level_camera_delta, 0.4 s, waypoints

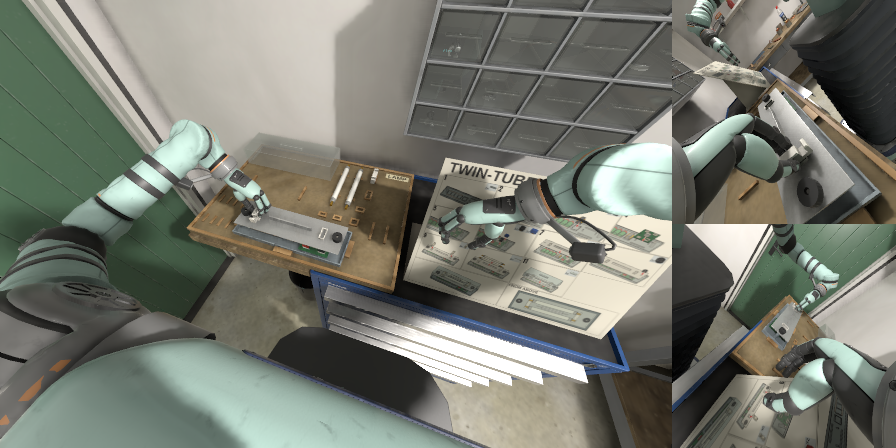R 229 355 226, 0 100 0, -92 0 40, 32, tips 12 17 104, 20 62 105, 5 62 105. L -209 448 378, 2 100 -4, -95 3 30, 8, tips 13 -29 104, 19 -49 105, 6 -49 104. Base. Head 18 52. Camera 1499, -1 80 60, 100 1 0

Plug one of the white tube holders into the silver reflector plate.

R500500501500500500501t500500500i500500500m500499500 L500509500500500500492t504472487i498515494m499512495 B500500500 E500500
